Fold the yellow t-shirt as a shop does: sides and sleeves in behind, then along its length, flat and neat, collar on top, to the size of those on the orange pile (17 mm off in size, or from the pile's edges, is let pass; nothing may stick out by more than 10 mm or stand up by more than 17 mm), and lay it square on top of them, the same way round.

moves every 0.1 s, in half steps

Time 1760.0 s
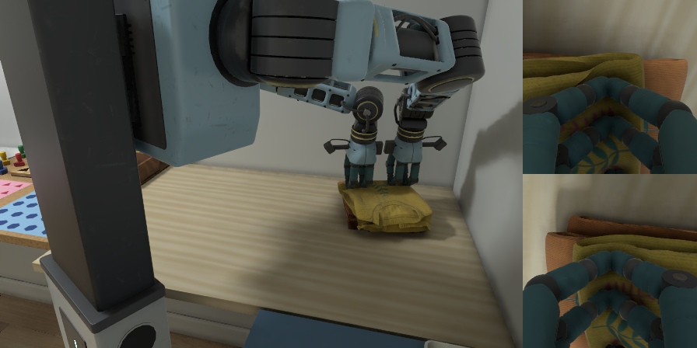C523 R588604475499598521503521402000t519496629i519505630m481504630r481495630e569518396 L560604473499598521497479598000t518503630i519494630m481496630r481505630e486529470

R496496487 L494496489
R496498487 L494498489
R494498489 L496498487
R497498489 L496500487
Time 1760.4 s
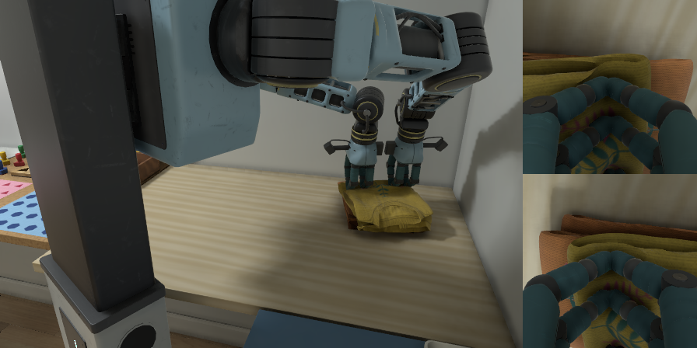C523 R587604474499598521503521402000t519496629i519505630m481504630r481495630e571517394 L560603471499598521497479598000t518503630i519494630m481496630r481505630e486529470

R497498489 L496500487
R497498489 L496500490
R497498489 L496498490
L496498493
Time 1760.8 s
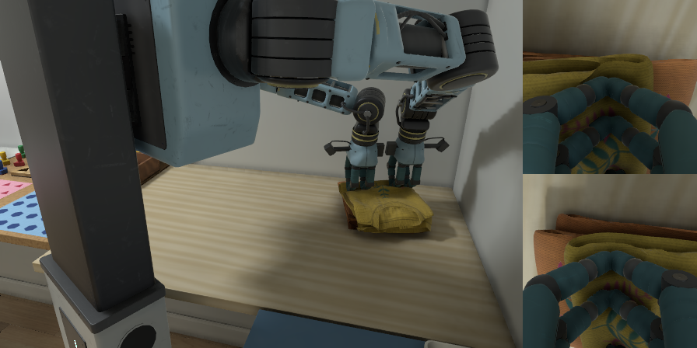C523 R587603472499598521503521402000t519496629i519505630m481504630r481495630e572516393 L560604469499598521497479598000t518503630i519494630m481496630r481505630e487529469

R497500494
L497498497
hold
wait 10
R496494499 L496496499
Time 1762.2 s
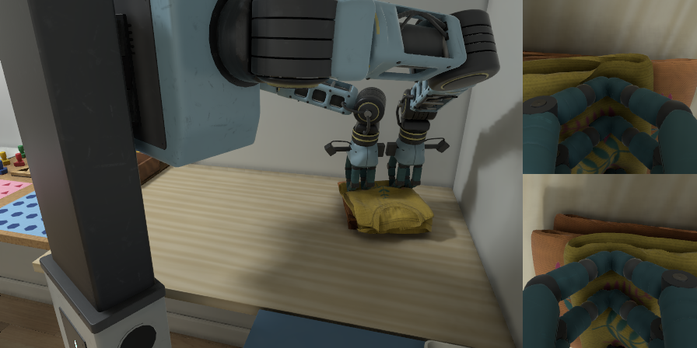C523 R587604471499598521503521402000t519496629i519505630m481504630r481495630e572516392 L560604469499598521497479598000t518503630i519494630m481496630r481505630e487529469

R496490499 L496490499
R496484499 L496484499
R497480500 L496480501
R497476500 L496478501
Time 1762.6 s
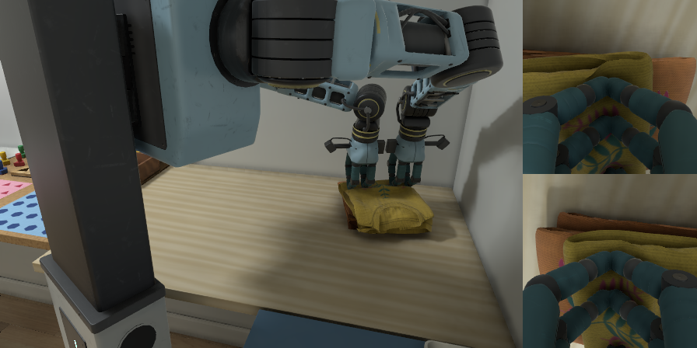C523 R587601471499598521503521402000t519496629i519505630m481504630r481495630e572515392 L560601469499598521497479598000t518503630i519494630m481496630r481505630e486528470

R497474500t500526482i500461468m500461466r500539468 L496474501t501472481i500540468r500463469
R497472500497500500500t500517489i500471479m500471478r500529479 L496474501499500499500t501482488i500530479m500528479r500472480
R496472504494498500500t500499498i500495495m500495494r500506495 L496472504496498499500t500502498i500507495m500504495r500495495
R497474511493496499500t500485502i500513501m500515501r500487501 L496474510493498499500t500516501i500488500m500485501r500513501
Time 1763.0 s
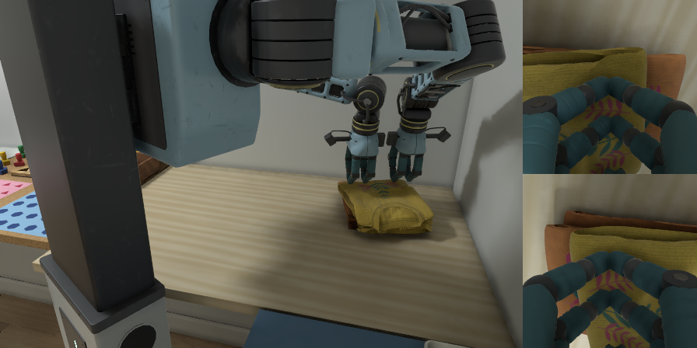C523 R587597472499598519503519402000t519493629i519506629m481506630r481494629e573513392 L560597469500598520496480598000t518506630i519494629m481495629r481507629e486526473

R496476516490496498500t500484502i500516502m500516501r500485501 L494476514490498498500t500517501i500485501m500483501r500515501
R497482520489496500500i500514502 L494482520489496500500m500486502r500513502
R496486521489496500500 L494488523489494500500
R496492521490496498500 L496492521489494500500
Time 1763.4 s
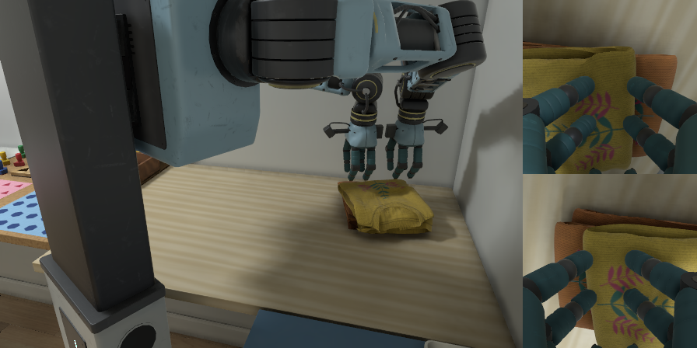C523 R587594475499599514506514401024t519479631i519520631m481520631r481480631e569513397 L559594472500599514495486599024t519521631i519480631m481480631r481520631e485525476

R493494518490496498500 L497496520492496500500
R494496514 L496498516493498499500
R493498510496498499500 L496498510496498499500
R496498504
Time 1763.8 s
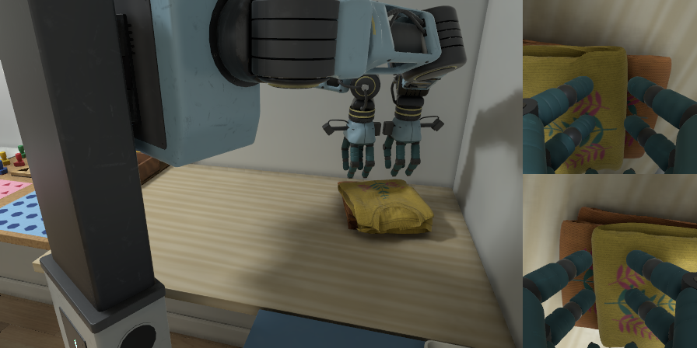C523 R587594478499600509508509401026t519479631i519521631m481521631r481479631e565515403 L559594475500600509492491599026t519521631i519479631m481480631r481520631e484525477

hold
hold
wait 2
Re494504506 Le503504497
Re497506506 Le501508499
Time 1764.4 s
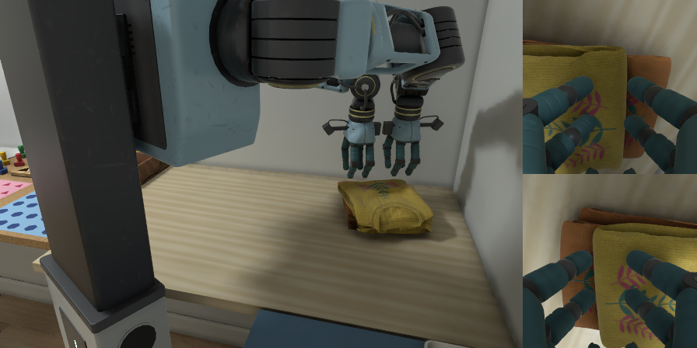C523 R587594478499600509508509401026t519479631i519521631m481521631r481479631e565515403 L559594475500600509492491599026t519521631i519479631m481480631r481520631e484525477

R496496499e500510503 L497496500e501514501
Re501516499 Le501518504
R499496499e503520497 Le501522507
Re503524497 Le501524507
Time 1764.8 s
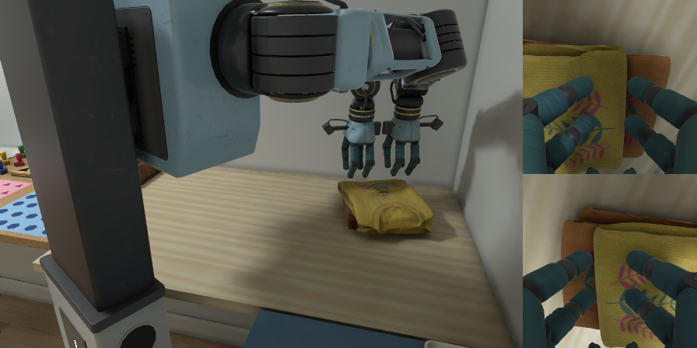C523 R587594478500600509508509401026t519479631i519521631m481521631r481479631e566516402 L559594475500600509492491599026t519521631i519479631m481480631r481520631e484528478

Re503526497 Le501526507
Re503528497 Le501528504
Re501526499 Le501526504
Re500526500 Le503526503
